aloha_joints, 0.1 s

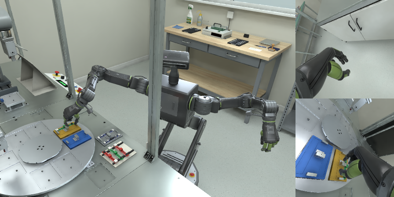R joints 123 61 -119 101 64 -83 63, 518 -416 66, -8 -23 -97, 88 -48 5, 17, tips 15 24 125, 15 70 126, 7 43 74, -10 40 66, -21 39 60. L joints 96 142 -68 116 91 -91 -1, 79 594 66, -24 -1 -97, -85 -48 21, 25, tips 15 -27 124, 24 -67 125, 7 -67 126, -10 -40 66, -21 -39 59. Torso joints 235. Base. Camera 1237 575 939, -73 -46 -52, -54 84 2
[1.683, 2.485, -1.190, 2.026, 1.586, -1.586, -0.010, 0.26, 0.015, -0.027, 0.124, 0.024, -0.067, 0.125, 0.007, -0.067, 0.126, -0.010, -0.040, 0.066, -0.021, -0.039, 0.059, 2.153, 1.067, -2.071, 1.762, 1.116, -1.446, 1.102, 0.18, 0.015, 0.024, 0.125, 0.015, 0.070, 0.126, 0.007, 0.043, 0.074, -0.010, 0.040, 0.066, -0.021, 0.039, 0.060, 0.235, 0.000, 0.000, 0.000]

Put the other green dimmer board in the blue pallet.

[1.684, 2.486, -1.192, 2.026, 1.586, -1.585, -0.011, 0.26, 0.015, -0.027, 0.124, 0.024, -0.068, 0.125, 0.007, -0.067, 0.126, -0.010, -0.040, 0.065, -0.021, -0.039, 0.059, 2.122, 0.950, -2.049, 1.778, 1.147, -1.573, 1.359, 0.18, 0.015, 0.024, 0.125, 0.015, 0.069, 0.125, 0.006, 0.043, 0.074, -0.010, 0.040, 0.065, -0.021, 0.039, 0.060, 0.236, 0.000, 0.000, 0.000]
